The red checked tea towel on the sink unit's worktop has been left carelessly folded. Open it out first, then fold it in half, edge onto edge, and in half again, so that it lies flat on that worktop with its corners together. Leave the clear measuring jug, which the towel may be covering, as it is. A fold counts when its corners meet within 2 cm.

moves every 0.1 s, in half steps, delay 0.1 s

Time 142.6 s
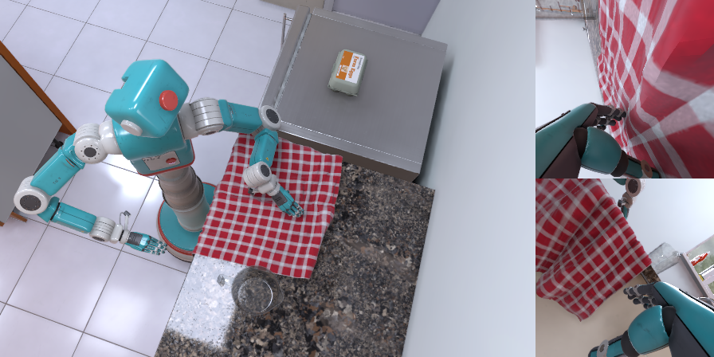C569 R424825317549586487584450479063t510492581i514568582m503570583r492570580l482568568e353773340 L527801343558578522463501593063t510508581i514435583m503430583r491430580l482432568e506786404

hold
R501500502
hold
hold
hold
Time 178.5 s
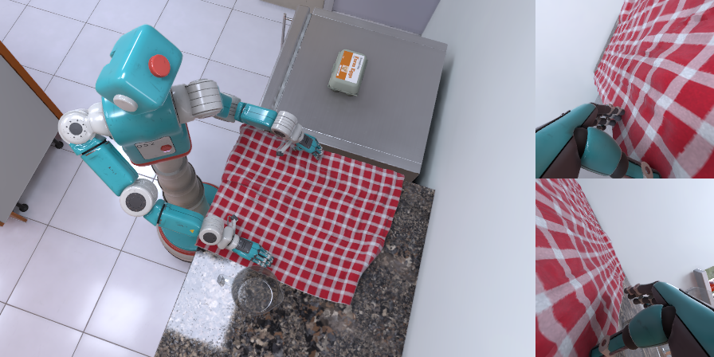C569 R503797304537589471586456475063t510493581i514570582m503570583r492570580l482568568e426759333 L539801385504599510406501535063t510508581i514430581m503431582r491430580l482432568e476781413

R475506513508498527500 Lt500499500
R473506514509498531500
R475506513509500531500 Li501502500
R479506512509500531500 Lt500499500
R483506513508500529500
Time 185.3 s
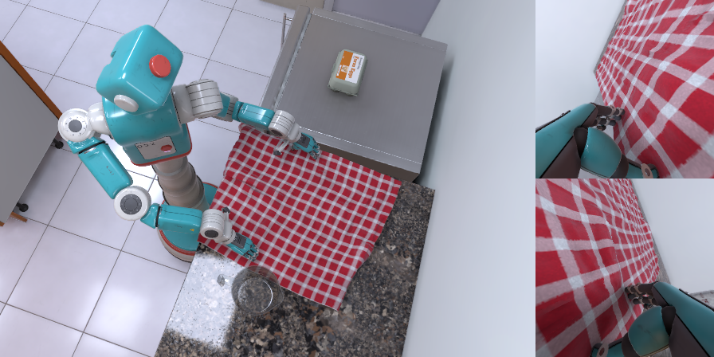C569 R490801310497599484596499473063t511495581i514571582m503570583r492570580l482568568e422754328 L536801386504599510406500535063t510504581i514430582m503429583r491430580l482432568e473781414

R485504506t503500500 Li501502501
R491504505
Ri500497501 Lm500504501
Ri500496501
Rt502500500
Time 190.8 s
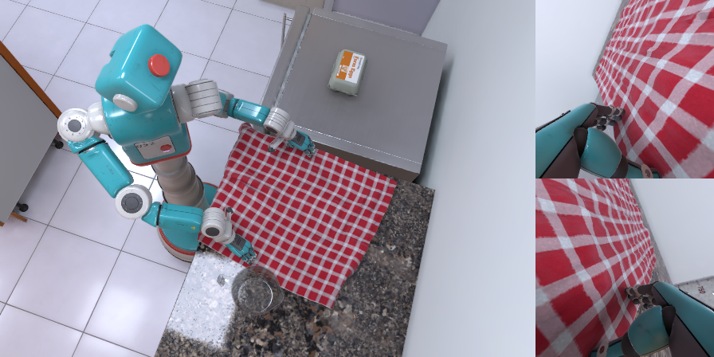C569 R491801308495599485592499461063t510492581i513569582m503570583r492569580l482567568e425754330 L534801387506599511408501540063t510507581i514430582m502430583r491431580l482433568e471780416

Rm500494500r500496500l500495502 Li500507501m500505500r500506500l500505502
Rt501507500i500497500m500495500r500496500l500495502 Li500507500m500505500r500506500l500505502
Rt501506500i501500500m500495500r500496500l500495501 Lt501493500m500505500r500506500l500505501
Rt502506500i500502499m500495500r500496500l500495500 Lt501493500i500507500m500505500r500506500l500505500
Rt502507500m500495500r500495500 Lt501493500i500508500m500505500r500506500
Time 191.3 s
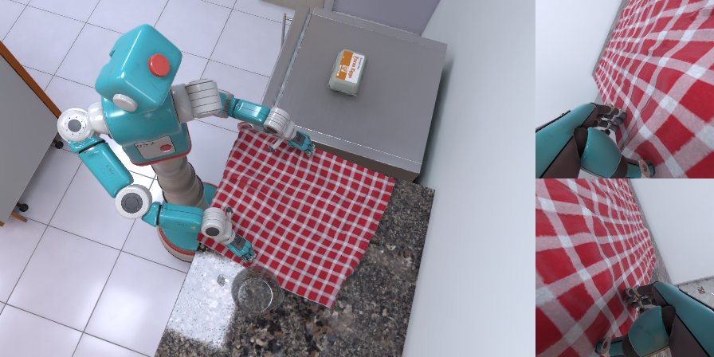C569 R491801308495599485592499461053t508502582i513568583m503560582r492561580l482557572e425754330 L534801387505599511408500540051t509499582i513438582m502438582r491442580l482443572e471780416

Rt502507500m500495500l500496500 L499504502t501493501i500508501m500505500r500506500l500504500
R498504501m500495500r500495500l500495500 Lt501493501i500508501m500505500r500505500l500505500
Rt502507501m500495500r500495500l500495500 Li501507501m500505500r500505500l500505500
Rt502506501m500495500r500495500l500495500 Lm500505500r500505500l500505500
Rm500495500r500495500l500495500 Lm500505500r500505500l500505500
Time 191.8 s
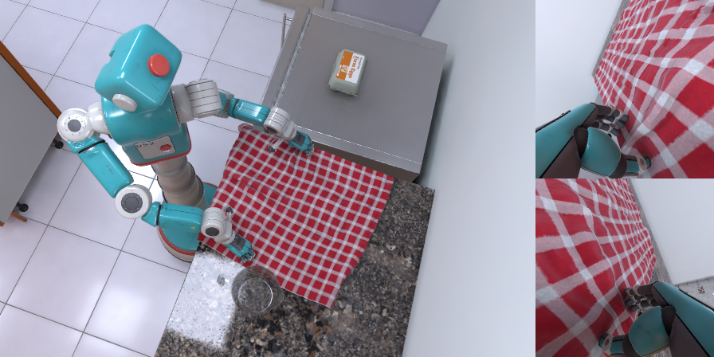C569 R491801308494599485592499461046t508505582i513568582m503555583r492555580l482551572e425754330 L534801387505599511408500540040t508494582i513443583m502445582r491449580l482449572e471780416

Rm500495500r500495500l500495500 L499504502m500505500r500504500l500505500
Rm500495500r500495500l500495500 Lt501496500i500505500m500505500r500504500l500505500
Rt502504500m500495500r500495500l500495500 Lt501496500m500505500r500504500l500505500
Rm500495500r500495500l500495500 Lt501496500i500500499m500505500r500504500l500505500
Rt502499500m500495500r500495500l500495500 Lt501495500i500499500m500505500r500504500l500505500
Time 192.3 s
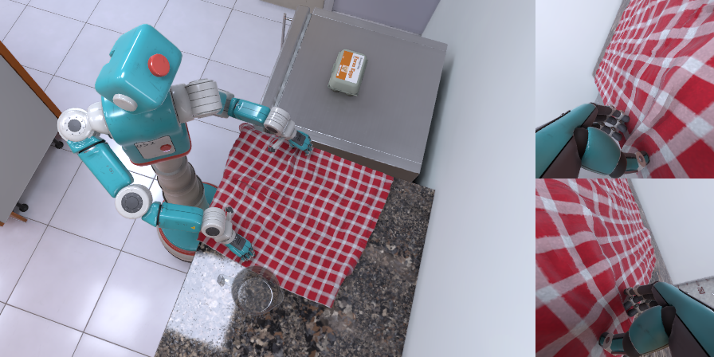C569 R491801308494599485592500461043t508506582i513568583m503549583r492547580l482543572e425754330 L534801387505599511408501540032t509491582i514445583m502453583r491456580l482457572e471780416

Rm500494500r500495500l500495500 Lt501495500m500505500r500504500l500505500
Rr500494500l500495500 Lt501494500m500505500r500504500l500505500
Rm500494499r500494500l500495500 Lt501494500m500505500r500504500l500505500
Rt502508500i501498501m500497499r500505500l499502501 Lt501493500m500505500r500504500l500505500
Rt503524495i501489502m500493497r500512499l500517500 Lt501493500m500505500r500505500l500505500
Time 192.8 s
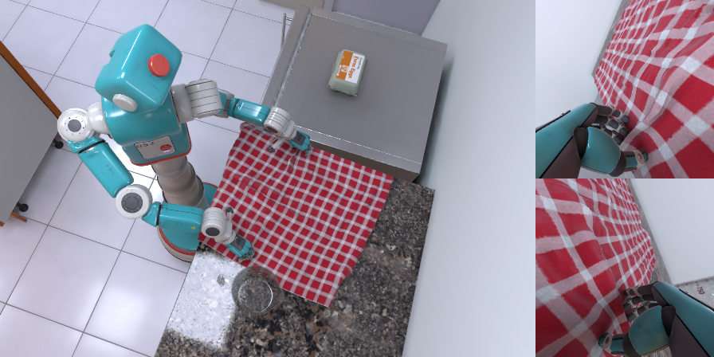C569 R491801308494599485592499461041t508506582i513567583m503546583r492539581l481535572e425754330 L534801387505599511408500540027t508489582i514444583m502460583r491462580l482465572e471780416

Rt505538486i500480502m500489495 Lt501492500m500505500r500505500l500505500
Rt506538481i500476500m500487495r500505500l501511499 Lt502491499m500505500r500505500
Rt504524486i501475498m501489497r500497500l501499499 Lt502491499m500506500r500505500
Rt501510495i501479496m501490498r500494500l501495500 Lt502491499m500506499r500504500
R494506502t499500504i501483495m501492499r500493500l500494500 Lm500506500
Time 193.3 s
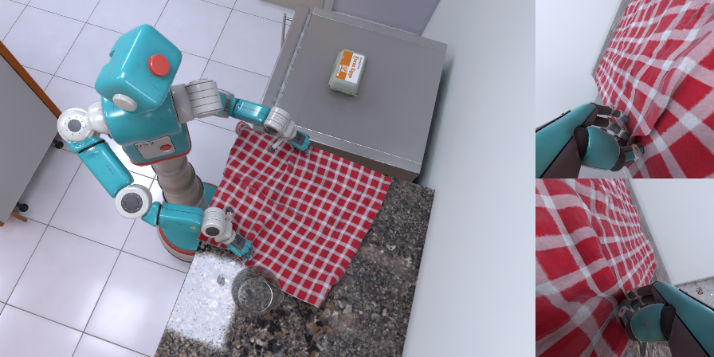C569 R491800308495599485592498461000t514546567i512550584m503533578r492548580l482549572e425754330 L534801387505599511408500540015t509481582i514445583m502467583r491469580l482470572e471780416

R494504502t499502503i501484494m500490499r500490500l500490500 L497504503t501495500m501502499
R499498502500500500500t500504500m500491498r500491500l500491500 L499498502t501495500
R499498502t500506497r500493500 Lt501494500m501500499
Rt500508495i499486495m501495498r500495500l500495500 Lt500493500
Rt500509494i499485494 L496500501t500493499
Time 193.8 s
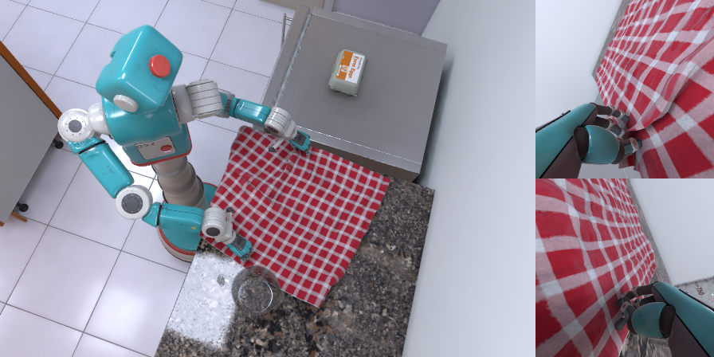C569 R491801308495599485592499461000t514545571i514545582m503521577r492537580l482538572e425754329 L534801387505599511408500540011t510476583i514444583m503468583r491471580l482470572e471780416

Rm501498500r500497500 Lt500492499
Rt501508494i500483494l500498500 Lt500492498
Rt496480512i501502501m499508506r500498500l500498500 Li500501500r500498500l500499500
Rt496484512i501497501r500494500l501495500 Lt502478491i500512499m501509496r501492500l499492500
Rr500495500 Lt505466479i500520496m502513493
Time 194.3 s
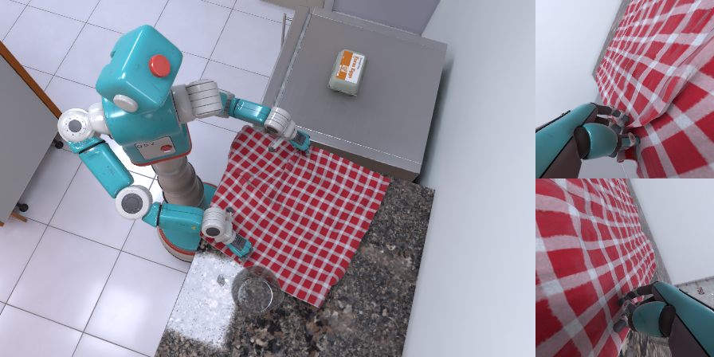C569 R491801308495599485592499461000t513543575i513546582m504522580r492533581l481534572e425754329 L534801387505599511408500540008t510473583i514444583m502466584r491470580l482470572e471780416

R496496501t498495503i500496500 L496496501t507461470i500523494m502516491r500495500l499494500
R496486501t499500500i500495500 L496486501t505467472m502517490r500499500l500499500
R497472503i500495500 L497474503t503473475m502512493r500501500
R497462503i500495500 L499462502t503476477m501507496
R495460504i500494500 L498460501t502477478
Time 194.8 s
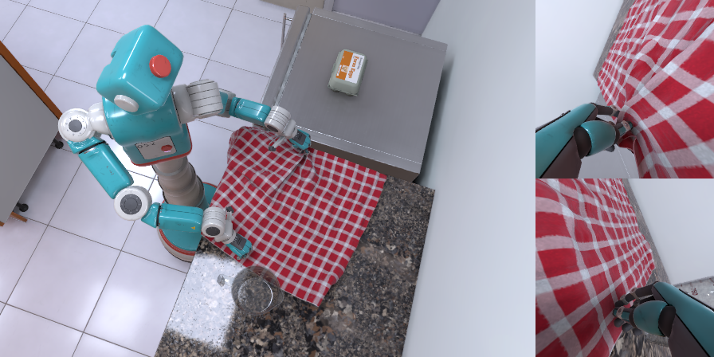C569 R491798308495599485592499461000t511534581i514541583m503526582r492528581l482530572e424753328 L534798387505599511408500540000t514457578i516450582m504477579r492465580l482463572e472779417

R494464502i500493500 L496464501
R497476503t499496501i500492499m499506501r500504500l500503500 L496476501
R499486502i500497499 L496488501
Rt499498500 L498496501
R496498501m500503501
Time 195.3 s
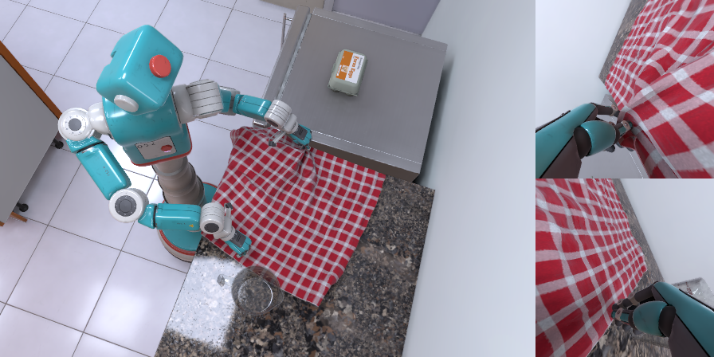C569 R491791308495599485592499461000t511530582i514537584m503530582r492531580l482532572e423750326 L534791387505599511408500540000t515457578i516450582m504477579r492465580l482464572e476778417

Rt499501499i499498499
Rt500506498i499495498m500500499
hold
hold
hold
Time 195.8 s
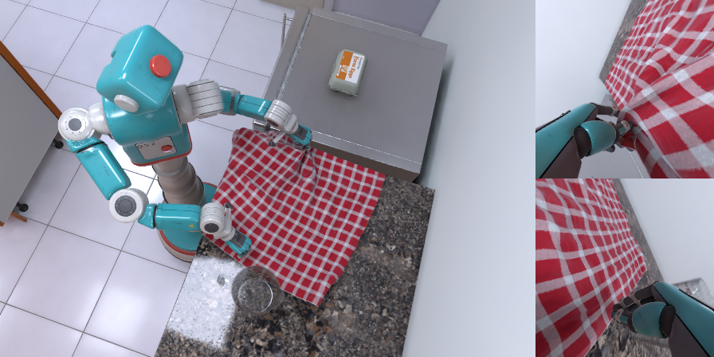C569 R491791308495599485592499461000t510532582i514537583m503531581r492532581l482533572e423750326 L534791387505599511408500540000t515457578i516450582m504477579r492465580l482464572e476778417

Rm500500501
hold
hold
hold
hold
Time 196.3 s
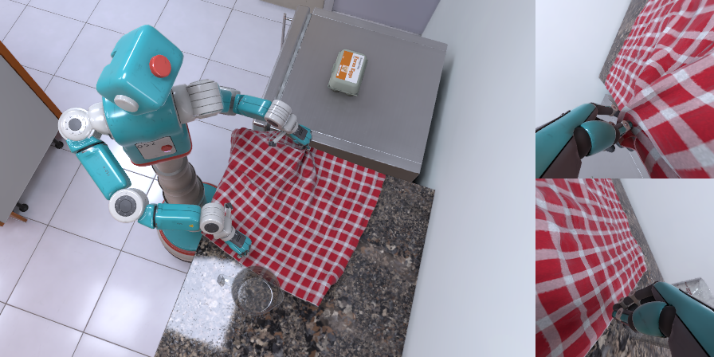C569 R491791308495599485592499461000t510532582i514537583m502531582r492532581l482533572e423750326 L534791387505599511408500540000t515457578i516450582m504477579r492465580l482464572e476778417

hold
Rt500503499i500496499
hold
hold
hold
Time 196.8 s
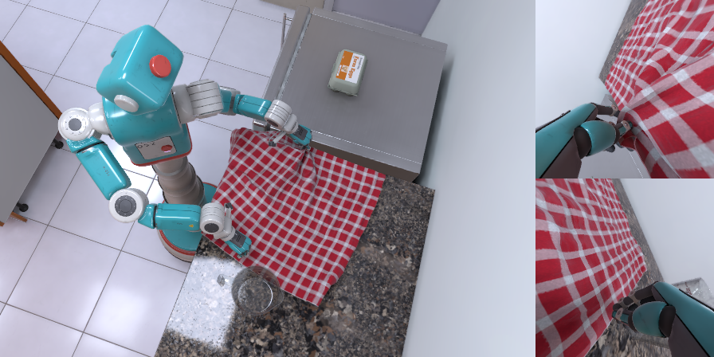C569 R491791308495599485592499461000t510532582i514537583m502531582r492532581l482533572e423750326 L534791387505599511408500540000t515457578i516450582m504477579r492465580l482464572e476778417

Rt500504498
hold
hold
hold
hold
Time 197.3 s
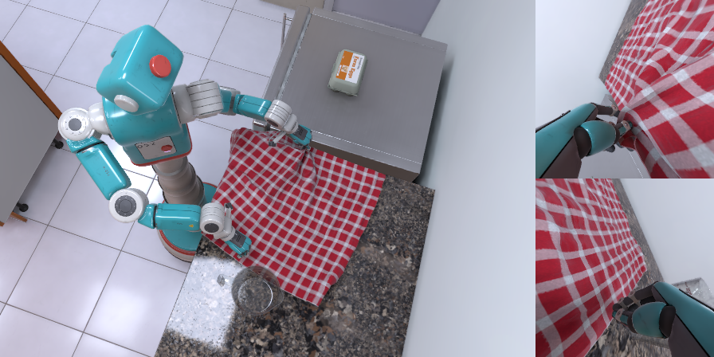C569 R491791308495599485592499461000t510532581i514537583m502531582r492532581l482533572e423750326 L534791387505599511408500540000t515457578i516450582m504477579r492465580l482464572e476778417

R495500504
R491504507502504499500t499499500i499500500m500504501r500504501l498504501
R486508510502510499500t499482503i500514502m498519503r499518503l496516502
R483508513503512497500t499466501i500527500m498533502r499532501l498528498
R481508514503512497500t500463499i500530498m500531500r499532499l501529495
R481510514504512499500r501521497l502518495
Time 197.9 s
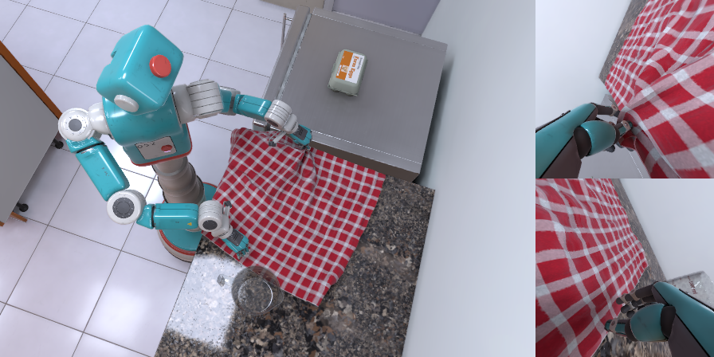C569 R489793310495599488589499454044t510505584i514560585m501558585r490560583l479557573e420752325 L534791387505599511408500540000t515457578i516450582m504477579r492465580l482464572e476778417

R481512514504512499500m502512498r501511497l502509496
R485514513504510499500r501504499l501506497
R486516510502508499500
R490518507502506499500m500501499
R493518504
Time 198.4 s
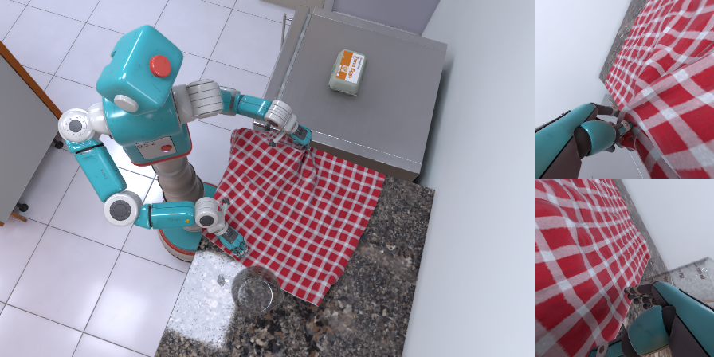C569 R485797313495599491584500446063t510493581i514570582m503570583r492570580l482569568e418755326 L534791387505599511408500540000t515457578i516450582m504477579r492465580l482464572e476778417

R497512503
hold
hold
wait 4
R497504503
R499508502
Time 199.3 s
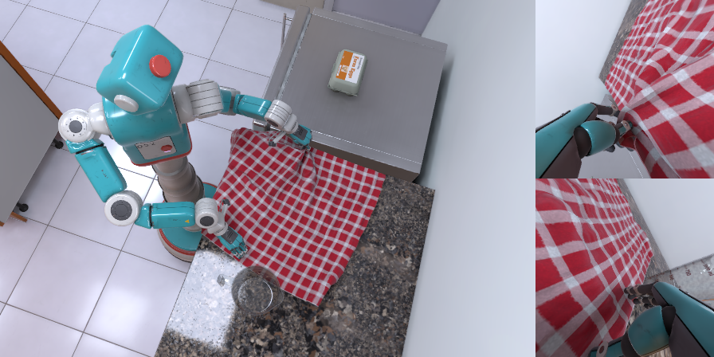C569 R485799313495599491584500446063t510492581i514570582m503570582r492570581l481569567e418756326 L534791387505599511408500540000t515457578i516450582m504477579r492465580l482464572e476778417

R499510502
R499510502
hold
R497502503
hold
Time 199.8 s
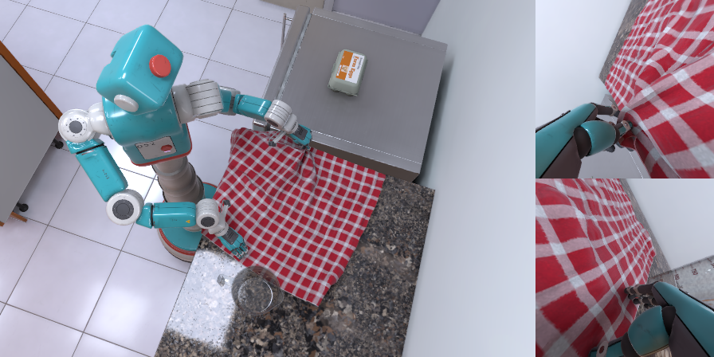C569 R486801313495599491584500446063t510492581i514570582m502570582r492570581l481569567e419757327 L534791387505599511408500540000t515457578i516450582m504477579r492465580l482464572e476778417

hold
hold
Ri501499500
R496502501m501500501
R496504501
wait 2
Ri500498501 L498498501
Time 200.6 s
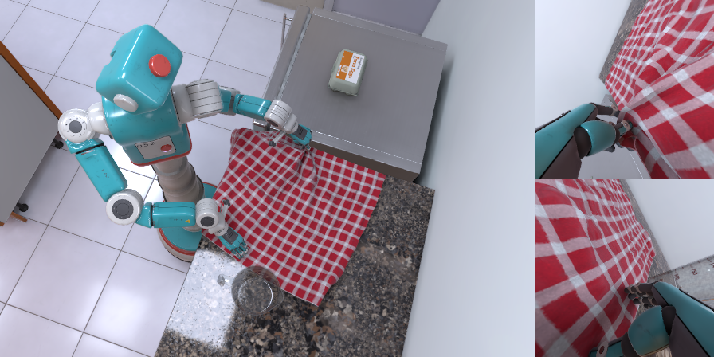C569 R486801313495599491584499446063t510492581i514570582m502570583r492570581l481569567e419757327 L534791387505599511408500540000t515457578i516450582m504477579r492465580l482464572e476778417

Rm501499501
Rt500501500
hold
Rt500508502i500494501m501495500r500495500l500496502
Rt500510502i500493501m500495500
R496506501t500509501i500493501
Ri500493500m500495500r500496500
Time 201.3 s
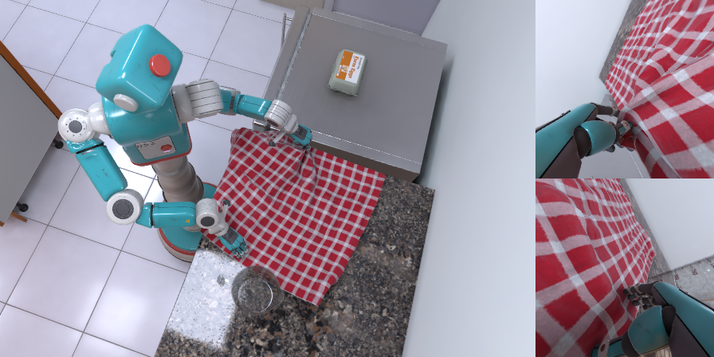C569 R486801313495599491584499446061t509496582i514566582m502567582r492566581l481565569e419757327 L534791387505599511408500540000t515457578i516450582m504477579r492465580l482464572e476778417

R496504501i500493500m500494500r500496500l500496502
Rt501507500r500496500l500488503
Rt501506500i500492500m500494500r500496500
Rt501506501i500492501m500494501r500496500l500495501
Rt501507501i500492501r500496500l500495500
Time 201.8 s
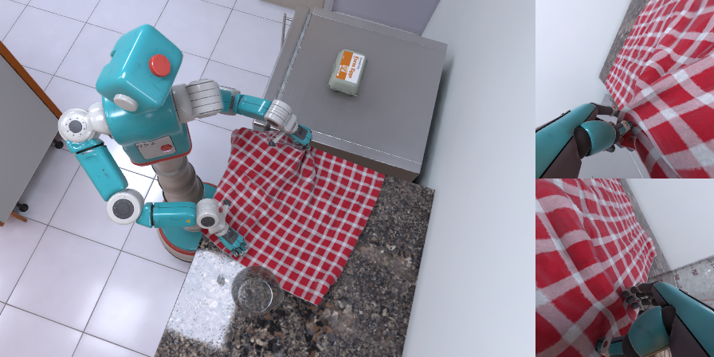C569 R486801313495599491584500446049t509502582i514560582m502560582r492560580l481554572e419757327 L534791387505599511408500540000t515457578i516450582m504477579r492465580l482464572e476778417

Rt501507500i500492501m500495500r500496500l500496500
Rt501505500m500495500r500495500
Rm500495500r500495500l500496500
Rt501505500m500495500r500495500l500495500
Rm500495500r500495500
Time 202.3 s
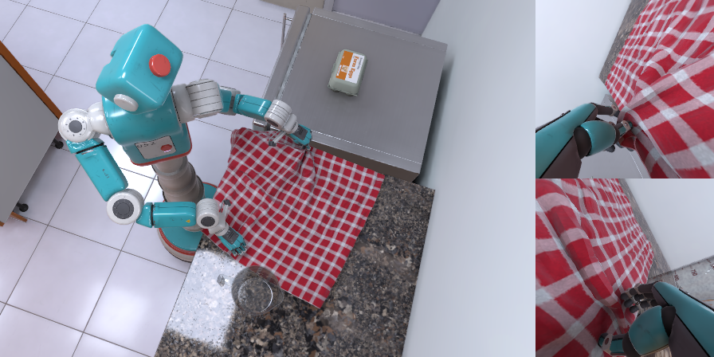C569 R486801313495599491584499446041t509505582i514557583m502554583r492553581l481548572e419757327 L534791387505599511408500540000t515457578i516450582m504477579r492465580l482464572e476778417

Ri500499500m500495500r500495500l501495500
Rt501505500m500495500r500495500l501495500
Rt501505500m500495500r500494500l500494500
Rt501505500m500494500r500494500l500495500
Rt501501500r500494500l500495500
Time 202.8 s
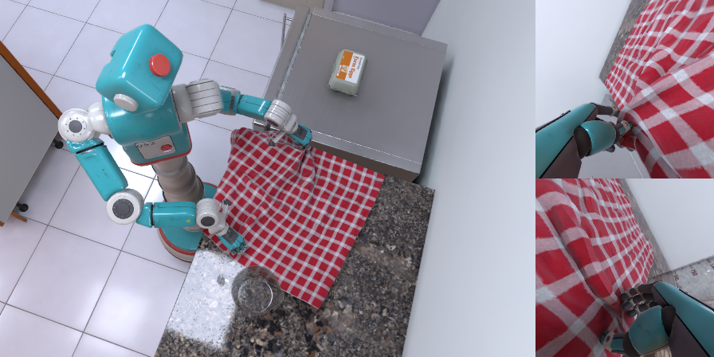C569 R486801313495599491584499446035t509508582i513557582m502548583r492545581l482541572e419757327 L534791387505599511408500540000t515457578i516450582m504477579r492465580l482464572e476778417

Rm500494500r500494500l500494500
R494504502r500494500l500494500
R494504502m500494499r500494500l500494500
R494506502501500502500m500494499r500494500l501495500
Rm500494499r500494500
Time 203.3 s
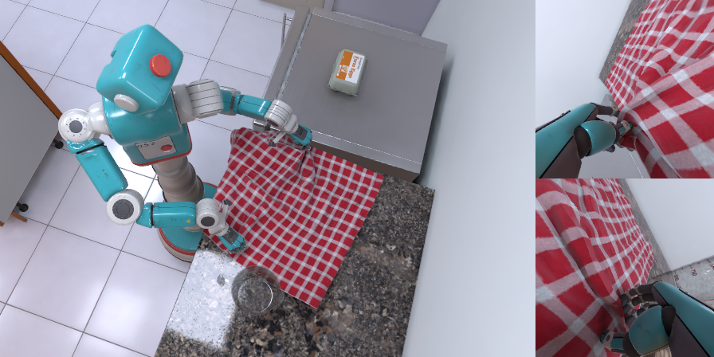C569 R486801313495599491584499446032t509508582i513556582m502544583r492536581l481532573e419757327 L534791387505599511408500540000t515457578i516450582m504477579r492465580l482464572e476778417

Rt501503500i501499500m501499499r500497500l500499500
R496504501t502518497i501491500m501495498r500509499l499510500
Rt504532489i500483497m501491496l500514500
R496506501t505539480i500477494m500488495r500508500l500511499
Rt504528483i500479494m500488496r501500500l501503499
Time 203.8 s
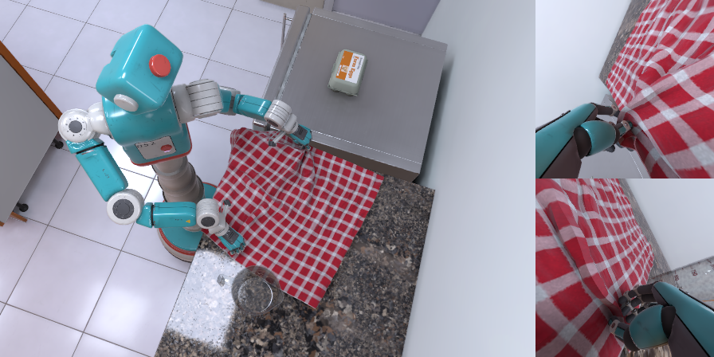C569 R486801313495599491584500446000t512533575i513543581m503537580r492542580l482542573e419757327 L534791387505599511408500540000t515457578i516450582m504477579r492465580l482464572e476778417

Rt502516490i500486495m500490497r500495500l500496500
R494502502t502513492i500485495m501490497
Rt502514491i500484494m502491497r500495500l500495500
Rt502515489i501482493m502491496r500496500l500496500
Rt502516489m501491496
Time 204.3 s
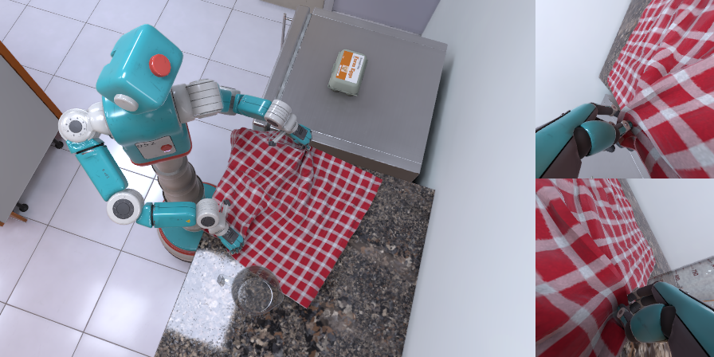C569 R486801313495599491585500447000t512536575i511543581m502532580r492536580l482538572e419757327 L534791387505599511408500540000t515457578i516450582m504477579r492465580l482464572e476778417

Rr500498500l500498500
Rt502517488i503482493m501491496r500498500l500498500
Rt502517487i503481492m501490495
Rr500498500l500498500
Rt502518486i502480491r500498500
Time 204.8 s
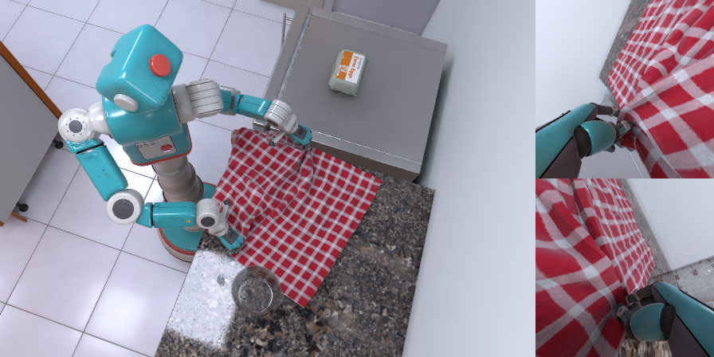C569 R486801313495599491585500447000t514537576i511542582m503528580r491533580l481534572e419757327 L534791387505599511408500540000t515457578i516450582m504477579r492465580l482464572e476778417

Rm501492496
Rl501499500
hold
Ri499479491r500499500l500499500
R498496501500500500500
R497488503
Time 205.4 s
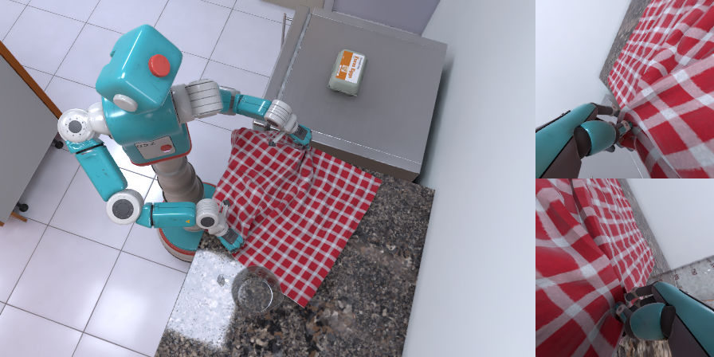C569 R486801313495599491584500446000t515537576i514542582m503525579r491531580l482532572e419757327 L534791387505599511408500540000t515457578i516450582m504477579r492465580l482464572e476778417

R497478503t500519485l500499500
R495466504i499478490
R497458503
R496460501t500519484m501496498r500499500
R496468501
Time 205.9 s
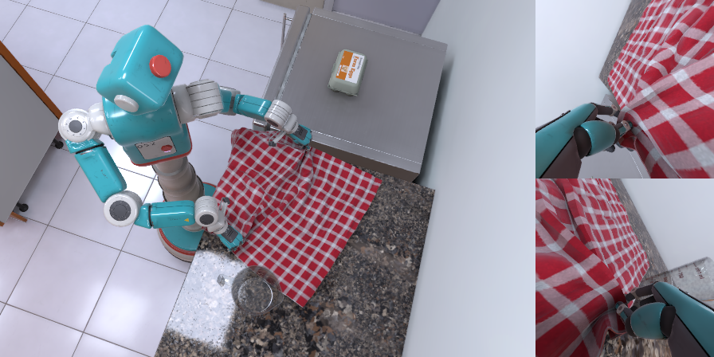C569 R486793313495599491584500446000t515538576i513543583m504523578r491530580l481531572e418754325 L534791387505599511408500540000t515457578i516450582m504477579r492465580l482464572e476778417

R496480501i500477489
Rl501499500
hold
hold
hold
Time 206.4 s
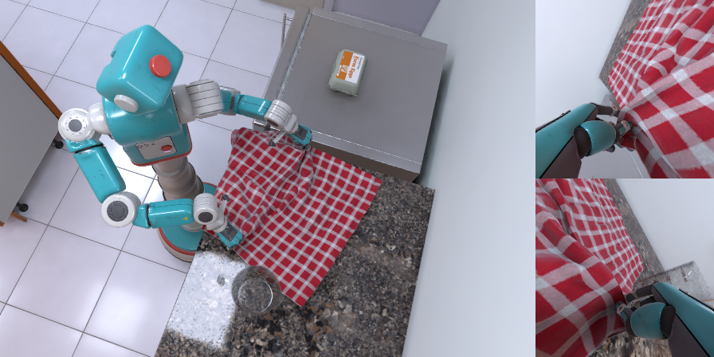C569 R485790313494599491584500446000t515538576i513543583m504522579r491529580l482530573e418753324 L534791387505599511408500540000t515457578i516450582m504477579r492465580l482464572e476778417

R499498502
R499488502e505500509 L497488503e502490499
R498472501e502498516 L497472503e502474501
R496456501e504490520 L498456501e504460501
R497446503e504480520 L498446501e508454500
R497446503e505474519 L498444501e508454500
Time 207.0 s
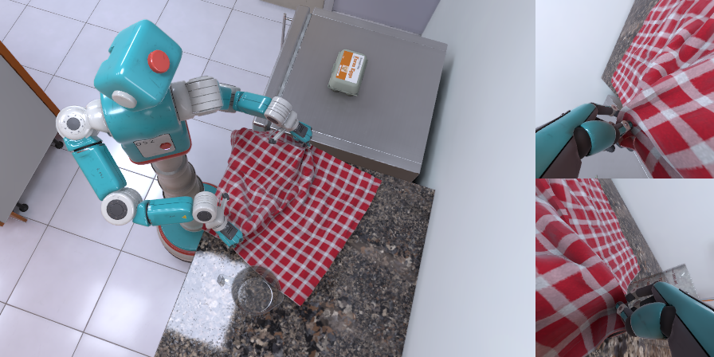C569 R486783313495599491584500446000t515538576i513543583m504522579r491529580l482530572e418751328 L534784387505599511408500540000t515457578i516450582m504477579r492465580l482464572e477771418

R496450501e507472517 L498450501e504456501
R496456501e507470517 L496456501e502456499
R498458501e507470519 L497458503e500456500
R497466503e506474521 L497466503e496458499
R497482503e506490521 L499482502e496474499
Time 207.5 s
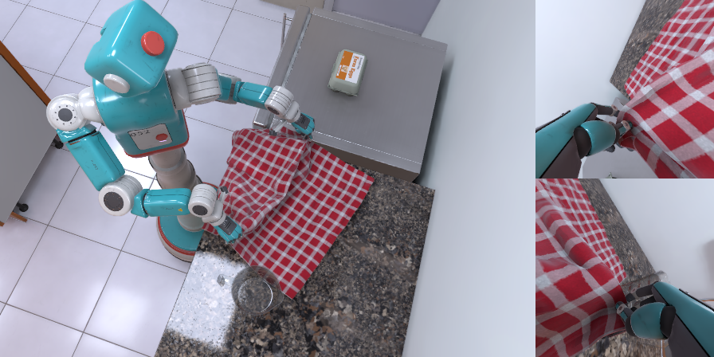C569 R486771313494599491584500446000t515538576i513543583m504522579r491529580l482530572e419743333 L534772387505599511408500540000t515457578i516450582m504477579r492465580l482464572e476759418

Re506500513
hold
hold
L496496501
R496498501
